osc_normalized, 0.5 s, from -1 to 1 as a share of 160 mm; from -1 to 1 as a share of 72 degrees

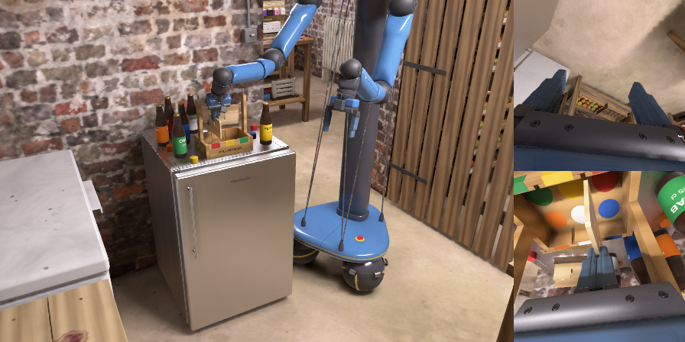R 636 -325 1007, -21 -43 -88, 90 -44 0, 4. L 558 216 1039, 27 0 -96, 0 100 0, 94. Base. Camera 1939 913 1626, -71 -55 -44, -61 79 -1

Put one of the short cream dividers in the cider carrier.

[-0.004, 0.018, -0.099, -0.007, 0.007, 0.007, 1.00, 0.000, 0.000, 0.000, 0.000, 0.000, 0.000, -1.00, 0.000, 0.000, 0.000]
